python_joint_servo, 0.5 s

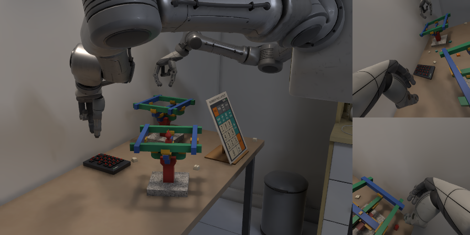R joints 47 41 -36 93 49 -70 34, 757 -207 1000, -4 15 -99, 97 24 0, 33, tips 15 26 134, 26 75 135, 7 75 135, -11 43 71. L joints 50 87 -72 122 64 -32 25, 575 355 979, 0 0 -100, -82 57 0, 25, tips 15 -30 134, 25 -71 135, 7 -71 135, -11 -43 71. Torso joints 792. Base. Camera -129 960 1288, 55 -78 -29, -82 -58 0
right.servo_j([0.823, 0.712, -0.626, 1.616, 0.855, -1.218, 0.586])
right.gripper.move(0.033)
right.move_thumb(0.015, 0.026, 0.134)
right.move_index(0.026, 0.075, 0.135)
right.move_middle(0.007, 0.075, 0.135)
right.move_ring(-0.011, 0.043, 0.071)
left.servo_j([0.878, 1.523, -1.252, 2.132, 1.121, -0.562, 0.428])
left.gripper.move(0.025)
left.move_thumb(0.015, -0.030, 0.134)
left.move_index(0.025, -0.071, 0.135)
left.move_middle(0.007, -0.071, 0.135)
left.move_ring(-0.011, -0.043, 0.071)
torso.move(0.792)
base.move(0.000, 0.000, 0.000)

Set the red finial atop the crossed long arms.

right.servo_j([0.713, 0.672, -0.607, 1.415, 0.980, -0.995, 0.345])
right.move_thumb(0.015, 0.025, 0.134)
right.move_index(0.026, 0.076, 0.135)
right.move_middle(0.007, 0.076, 0.135)
right.move_ring(-0.010, 0.043, 0.071)
left.servo_j([0.878, 1.523, -1.252, 2.132, 1.121, -0.563, 0.429])
left.gripper.move(0.026)
left.move_thumb(0.015, -0.029, 0.134)
left.move_ring(-0.011, -0.044, 0.071)
